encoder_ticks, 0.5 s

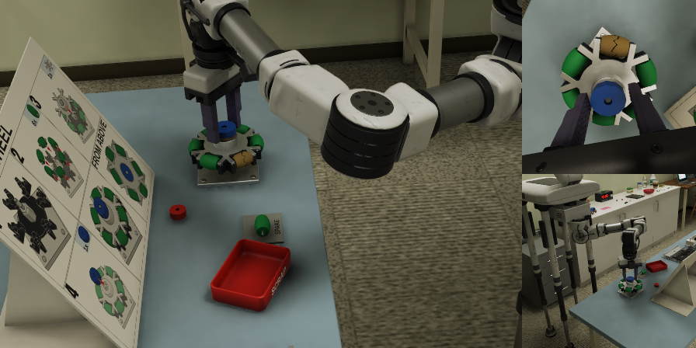R joints -44 97 79 108 80 99 154, 701 -83 82, 0 0 -100, 63 78 0, 44. Torso joints 493. Base. Camera 644 1114 810, 0 -82 -57, -100 4 -6
1544,3152,2942,3273,2954,3170,3798,44,493,0,0,2048

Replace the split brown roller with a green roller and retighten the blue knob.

1543,3167,2952,3273,2944,3160,3607,26,493,0,0,2048
